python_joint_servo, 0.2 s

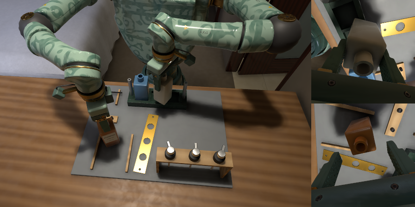R joints 97 22 -80 81 127 -121 -19, 562 -102 164, 1 0 -100, -87 -50 -1, 76. L joints 108 25 -93 120 128 -104 11, 386 58 159, 1 0 -100, 89 -45 1, 52. Torso joints 268. Base. Camera 853 119 695, -57 -11 -82, -17 99 -1
right.servo_j([1.699, 0.379, -1.397, 1.415, 2.210, -2.116, -0.337])
right.gripper.move(0.076)
left.servo_j([1.884, 0.439, -1.629, 2.100, 2.232, -1.824, 0.191])
left.gripper.move(0.052)
torso.move(0.268)
base.move(0.000, 0.000, 0.000)

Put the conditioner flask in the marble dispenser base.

right.servo_j([1.697, 0.378, -1.396, 1.415, 2.208, -2.115, -0.338])
left.servo_j([1.959, 0.369, -1.691, 2.119, 2.229, -1.721, 0.628])
left.gripper.move(0.042)
